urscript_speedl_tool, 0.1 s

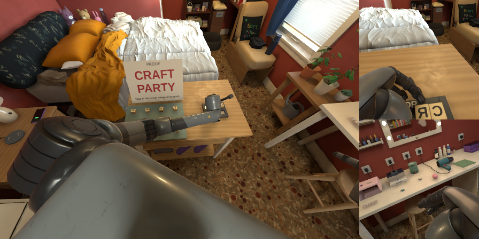R 534 369 70, 39 65 65, 83 6 -55, 96, tips 17 -13 122, 29 106 123, 6 107 125, -18 107 121. L 250 617 506, 52 85 7, 27 -9 -96, 22, tips 17 -19 124, 26 -72 125, 6 -43 70, -13 -42 61. Base. Head 27 58. Camera 1449, 0 84 54, 100 0 0

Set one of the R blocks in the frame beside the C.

speedl(in_tool([0.000, 0.000, 0.000, 0.00, 0.00, 0.00]), a=5) # right
rq_move(0) # right
set_thumb([0.000, 0.000, 0.000]) # right
set_index([0.000, 0.000, 0.000]) # right
set_middle([0.000, 0.000, 0.000]) # right
set_ring([0.000, 0.000, 0.000]) # right
speedl(in_tool([0.024, 0.005, -0.039, 0.00, 0.00, 0.00]), a=5) # left
rq_move(199) # left
set_thumb([0.001, -0.016, 0.000]) # left
set_index([0.000, 0.000, 0.000]) # left
set_middle([0.000, 0.000, 0.000]) # left
set_ring([0.001, 0.003, 0.012]) # left
set_base([0.000, 0.000, 0.00])
set_head([0.00, 0.00])
